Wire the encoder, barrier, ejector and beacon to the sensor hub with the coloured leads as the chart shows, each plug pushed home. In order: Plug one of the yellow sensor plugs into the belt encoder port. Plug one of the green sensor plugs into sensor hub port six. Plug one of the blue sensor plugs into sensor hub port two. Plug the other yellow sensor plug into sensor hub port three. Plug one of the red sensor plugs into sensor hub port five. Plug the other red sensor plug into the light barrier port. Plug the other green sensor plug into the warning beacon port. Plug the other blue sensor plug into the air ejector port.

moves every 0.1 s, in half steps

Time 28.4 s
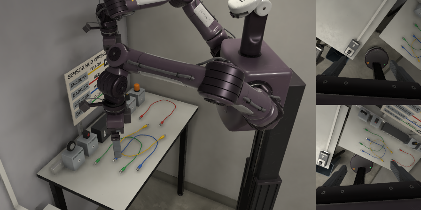C535 R451648539500600500491500600110e524582566 L468664433500600500491500600110e538591405

B516498562
B514498555
B512499547
B510499539
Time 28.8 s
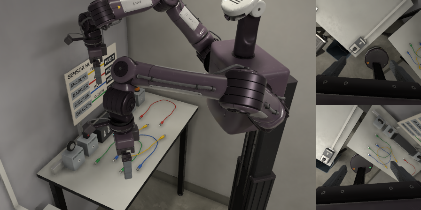C535 R439648512500600500473500596110e507583552 L476664410500600500473500596110e549591397

B508499531
B506499522
B503500512
hold
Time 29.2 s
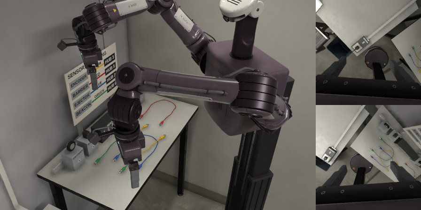C535 R437648503500600500467500595110e501582546 L479664403500600500467500595110e554591394

hold
B500500500
R504502504
R504510504498498498500
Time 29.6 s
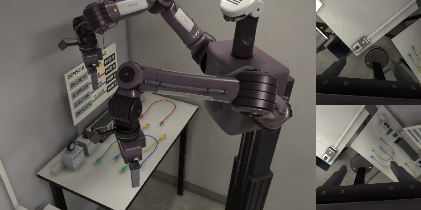C535 R437648503500600500467500595110e501583546 L479663404500600500467500595110e554591394

R506524504498496494500
R510536508496492492500
R514544511492490490500e469530531
R519550515490490488500e464540541
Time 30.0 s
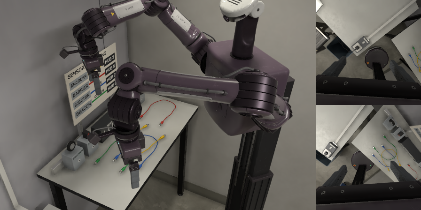C535 R439656504507600496462507592110e497586552 L479664403500600500467500595110e554592394

R523558517487488486500e464546547
R527560517486486489500e468550555
R527558517482486491500e472556563
R527554519480488493500e477562567
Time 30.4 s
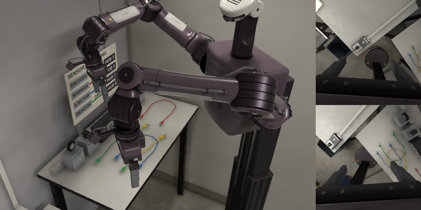C535 R444670508516598485454521586110e491597566 L479664404500600500467500595110e554592394

R527550521480488495500e483568571
R525544525480490499500e493570572
R521538529480494503500e503570572
R517530531480496505500e513568572
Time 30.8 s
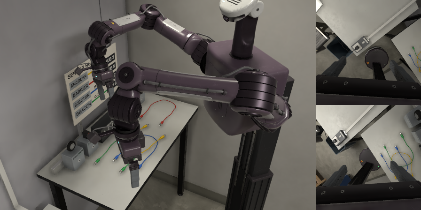C535 R448678513518595473449532580110e490612584 L479664404500600500467500595110e554592394

R513524536482498509500e521562567
R510518540484500513500e528558565
R508512542486504513500e532552557
R506510542490506512500e536542551
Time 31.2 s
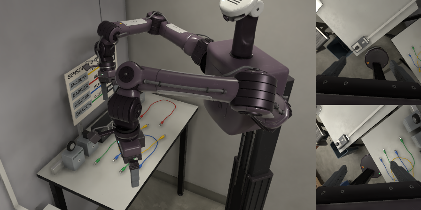C535 R450683523508592461446537576110e497625599 L479663404500600500467500595110e554591394

R504508542494506512500e534536541
R503504538496506512500e531528533
R503502532498506510500e525520523
R503500524498504508500
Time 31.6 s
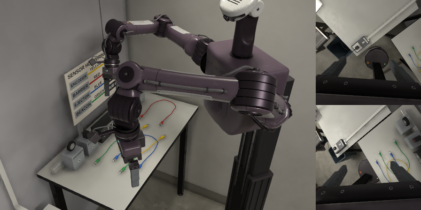C535 R450684531499591458446535577110e505632608 L479663404500600500467500595110e554591394

R503500514498502506500
R502498504
hold
hold
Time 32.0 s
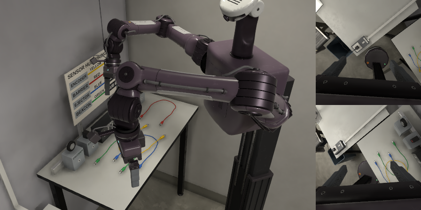C535 R450684532497590458446534577110e508633609 L479664404500600500467500595110e554591394

R504498500
hold
hold
R502500498500500502500
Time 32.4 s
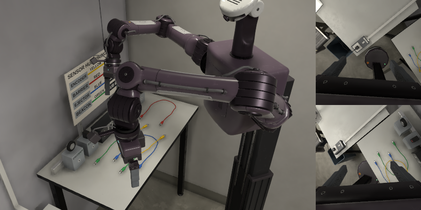C535 R450684533497590458446534577110e508633610 L479664404500600500467500595110e554591394

R500504494502498504500
R498508492502496506500
R496510492502494510500
R494514490502494512500e494510498
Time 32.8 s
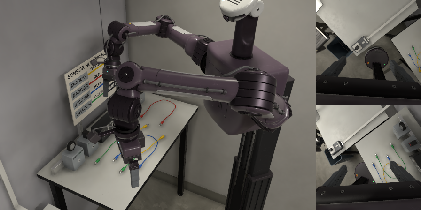C535 R448687531493591459442530576110e507633609 L479664404500600500467500595110e554591394

R492516488503492514500e492516498
R489520486503492516500e492516498
R485522483501492520500e496516500
R479524481501494522500e494518498
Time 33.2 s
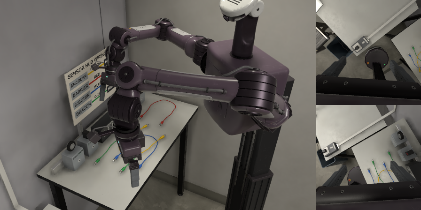C535 R445692528484590459434520572110e507637609 L479664404500600500467500595110e554591394

R471524477501498526500e494516496
R465524473499502528500e492518494
R465522473499504528500e496522494
R465520473497508530500e498524496
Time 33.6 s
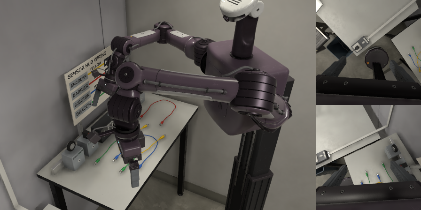C535 R437697523468586460432508573110e507641609 L479664404500600500467500595110e554592394

R465516475495510530500e500528496
R467514479495512530500e500526496
R471512485495516530500e504526500
R474508491495520528500e504528502
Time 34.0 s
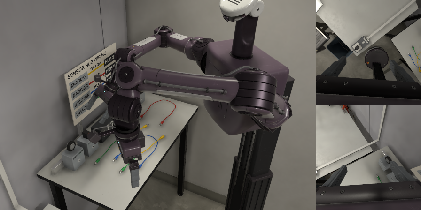C535 R429701519443573462440495580110e507646609 L479664404500600500467500595110e554591394

R478506499495524526500e506532502
R482502507495526526500e508530500
R487502517495528524500e510524500
R491502526495532520500e512528504
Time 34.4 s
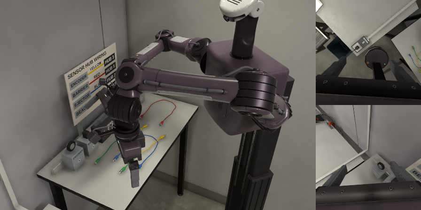C535 R425702520426561472457489589110e510652610 L479664404500600500467500595110e554592394

R499504536497534518500e514528501
R508506544499536514500e514526503
R512506552496540512500e514526501
R516512561492546510500e516526501
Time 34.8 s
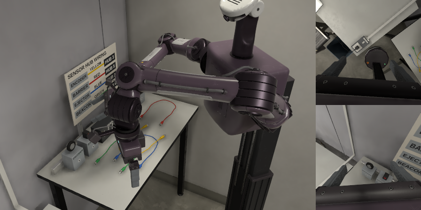C535 R425704532414551496489489599110e514656611 L479664404500600500467500595110e554592394

R525518571490552506500e516526503
R533524579490554502500e518526501
R543526580492554500500e516526501
R551526580494552500500e518520503
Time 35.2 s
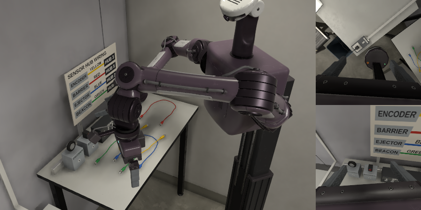C535 R433709549418551527529496596110e518661612 L479664404500600500467500595110e554591394

R555526574494548498500e518518503
R561528570494546496500
R562524564496544494500
R560520556498540494500
